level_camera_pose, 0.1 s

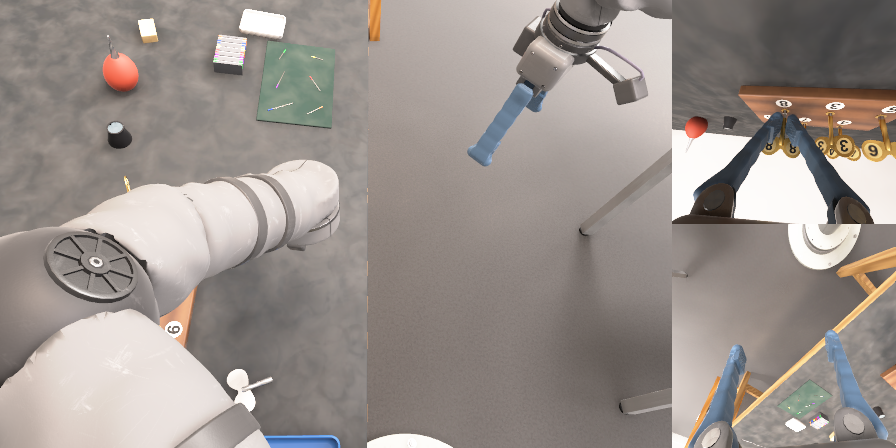R 307 512 447, 0 100 0, -67 0 -74, 124. L -147 655 330, -68 71 18, -26 0 -96, 6. Camera 702, 11 87 47, 99 -13 0
R577628362500600500433500426124 L463664332432571518474500404006

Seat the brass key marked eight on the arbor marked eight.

L463665333432571520472500404000
